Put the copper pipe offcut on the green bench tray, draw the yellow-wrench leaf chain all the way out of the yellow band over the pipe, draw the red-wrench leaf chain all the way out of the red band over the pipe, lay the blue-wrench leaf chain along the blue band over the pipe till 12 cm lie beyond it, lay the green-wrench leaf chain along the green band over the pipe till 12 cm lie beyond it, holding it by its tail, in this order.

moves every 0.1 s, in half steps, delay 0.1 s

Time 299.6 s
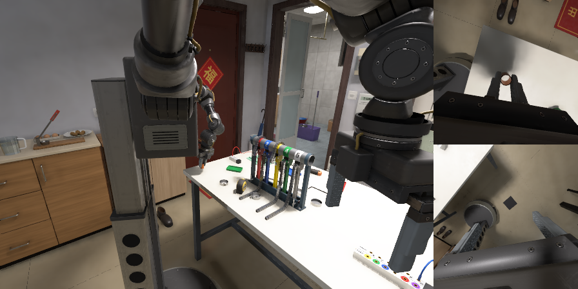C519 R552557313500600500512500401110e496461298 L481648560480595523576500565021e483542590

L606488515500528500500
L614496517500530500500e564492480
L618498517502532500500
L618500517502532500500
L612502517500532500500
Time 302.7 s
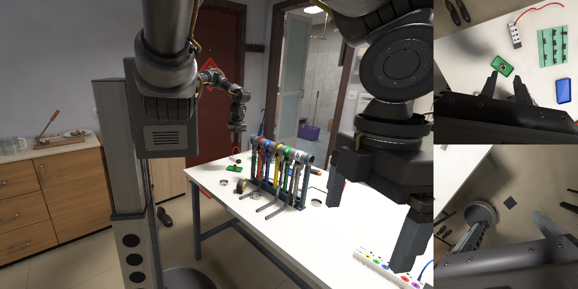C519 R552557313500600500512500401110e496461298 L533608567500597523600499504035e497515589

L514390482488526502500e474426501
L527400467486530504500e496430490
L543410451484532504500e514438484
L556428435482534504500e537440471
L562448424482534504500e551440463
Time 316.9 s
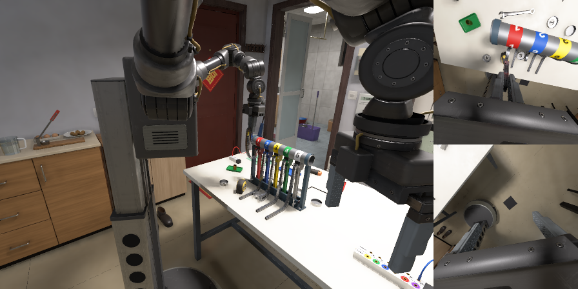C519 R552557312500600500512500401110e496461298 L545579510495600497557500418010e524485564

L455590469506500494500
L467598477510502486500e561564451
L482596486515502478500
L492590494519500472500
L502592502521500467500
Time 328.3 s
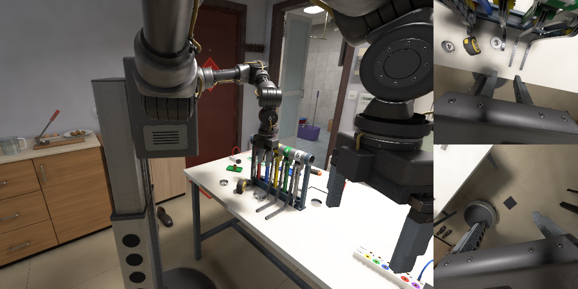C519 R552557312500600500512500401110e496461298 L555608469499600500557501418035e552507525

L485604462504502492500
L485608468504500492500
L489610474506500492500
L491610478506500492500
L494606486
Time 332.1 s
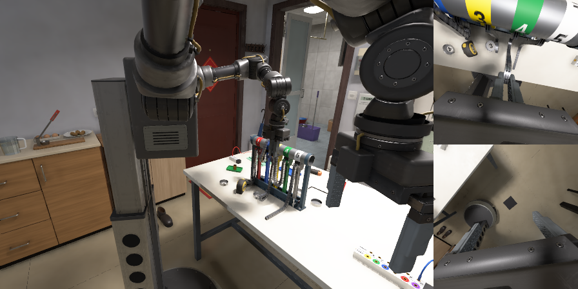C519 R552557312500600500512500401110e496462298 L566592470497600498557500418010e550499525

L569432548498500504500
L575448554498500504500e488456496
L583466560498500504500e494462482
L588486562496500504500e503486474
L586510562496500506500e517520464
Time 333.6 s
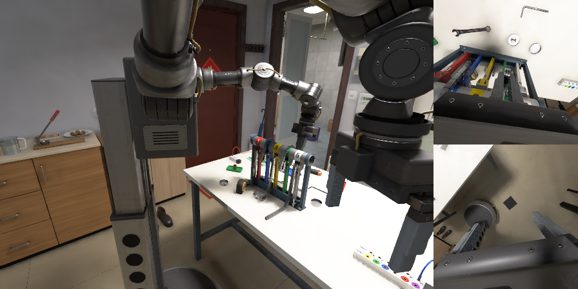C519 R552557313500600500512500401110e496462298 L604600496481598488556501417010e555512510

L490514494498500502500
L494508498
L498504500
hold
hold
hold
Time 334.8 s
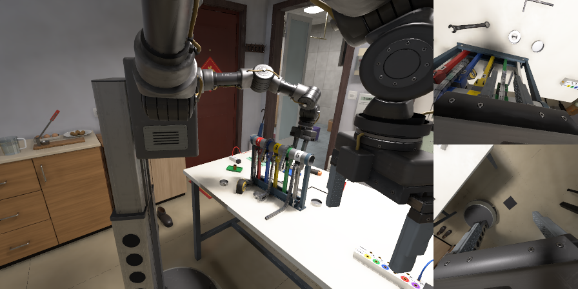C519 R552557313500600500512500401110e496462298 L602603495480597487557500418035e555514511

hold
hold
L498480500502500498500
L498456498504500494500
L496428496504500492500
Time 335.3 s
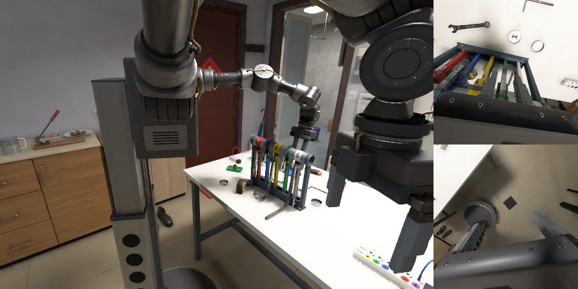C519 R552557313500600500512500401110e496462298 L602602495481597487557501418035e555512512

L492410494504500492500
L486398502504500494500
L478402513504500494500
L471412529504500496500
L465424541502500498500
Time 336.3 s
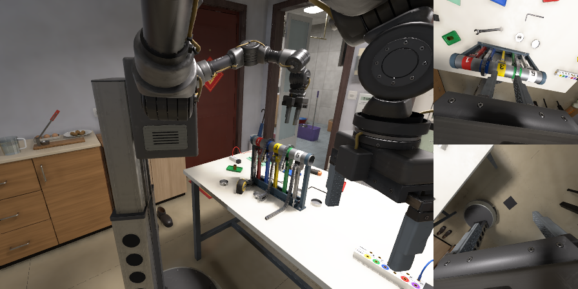C519 R552557313500600500512500401110e496462298 L592566503489599492557499418035e544484532

hold
hold
hold
hold
hold
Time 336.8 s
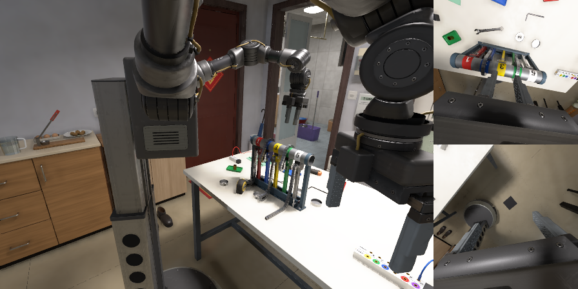C519 R552557313500600500512500401110e496462298 L593566503489599492557500418035e544484532

hold
hold
hold
hold
hold
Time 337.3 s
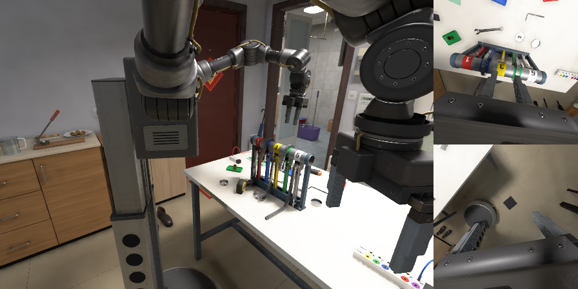C519 R552557312500600500512500401110e496462298 L593566503489599492557500418035e544484532

hold
hold
hold
hold
hold
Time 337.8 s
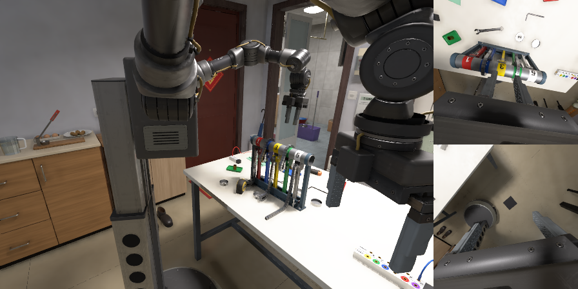C519 R552557312500600500512500401110e496462298 L593566503489599492557500418035e544484532

hold
hold
hold
hold
hold
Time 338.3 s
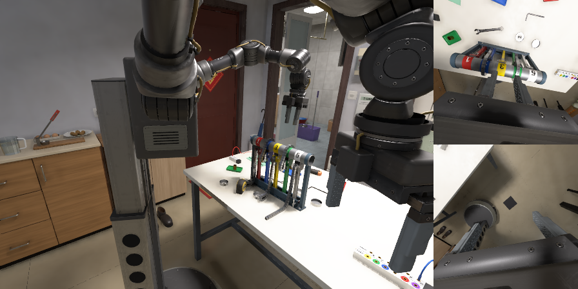C519 R552557313500600500512500401110e496462298 L593566503489599492557500418035e544484532

done
